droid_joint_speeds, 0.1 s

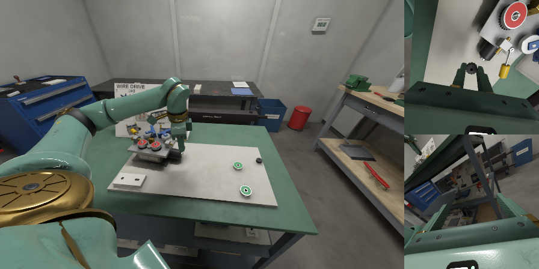R joints -16 32 -8 74 -53 74 -144, 305 -259 666, 60 79 -7, 76 -60 -26, 110. L joints 73 75 -53 118 -137 129 131, 415 377 978, 0 0 -100, 68 73 0, 25. Torso joints 275. Base. Head 40 36. Camera 159 56 1325, 62 52 -59, 64 -77 0

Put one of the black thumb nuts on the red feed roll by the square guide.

[0.00, 0.00, 0.00, 0.00, 0.00, 0.00, 0.00, 0.00, -0.25, 0.72, 0.25, -0.15, 0.39, -0.27, 0.67, 1.00, 0.000, 0.000, 0.000, 0.00, 0.00, 0.00]
